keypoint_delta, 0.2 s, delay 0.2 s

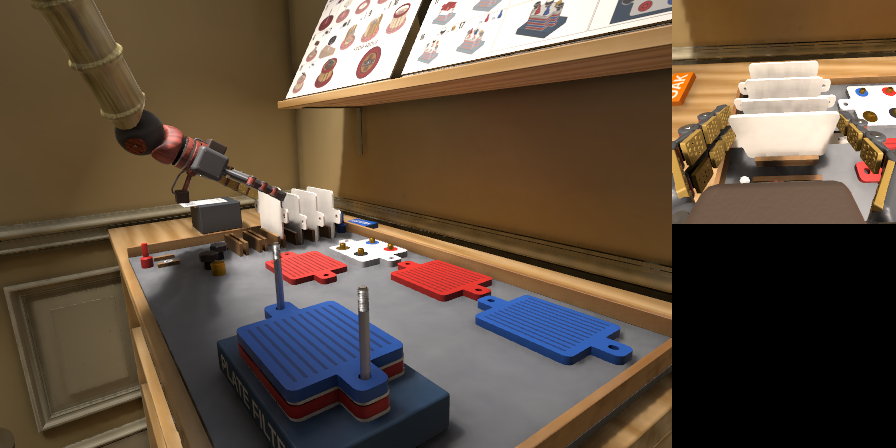R -151 129 883, 73 50 46, 54 0 -84, 119. Camera 252, -1 23 97, 100 4 0

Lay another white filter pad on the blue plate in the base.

R532461465475557467469542474
